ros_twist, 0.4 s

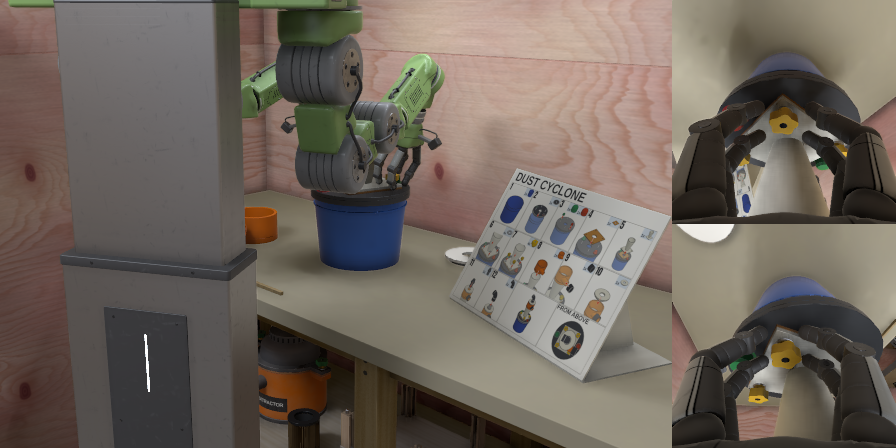R 615 -213 199, 9 26 -96, -93 37 1, 32, tips 18 -25 145, 18 23 145, -18 28 146, -18 -26 146. L 618 -58 212, -3 -28 -96, 99 -13 0, 42, tips 19 29 146, 18 -29 147, -18 -29 146, -18 30 146. Base. Camera -1178 -579 594, 93 26 -27, 27 -96 0

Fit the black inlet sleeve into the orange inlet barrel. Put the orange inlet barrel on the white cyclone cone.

right_twist: {linear: {x: -0.001, y: 0.000, z: 0.022}, angular: {x: 0.00, y: 0.00, z: 0.00}}
right_gripper: {position: 0.043}
right_thumb: {thumb_x: 0.000, thumb_y: 0.000, thumb_z: 0.000}
right_index: {index_x: 0.000, index_y: 0.000, index_z: 0.000}
right_middle: {middle_x: 0.000, middle_y: 0.000, middle_z: 0.000}
right_ring: {ring_x: 0.000, ring_y: -0.003, ring_z: 0.000}
left_twist: {linear: {x: -0.008, y: -0.002, z: 0.001}, angular: {x: 0.00, y: 0.00, z: 0.00}}
left_gripper: {position: 0.042}
left_thumb: {thumb_x: 0.000, thumb_y: 0.000, thumb_z: 0.000}
left_index: {index_x: 0.000, index_y: 0.000, index_z: 0.000}
left_middle: {middle_x: 0.000, middle_y: 0.000, middle_z: 0.000}
left_ring: {ring_x: 0.000, ring_y: 0.000, ring_z: 0.000}
cmd_vel: {linear: {x: 0.000, y: 0.000}, angular: {z: 0.000}}
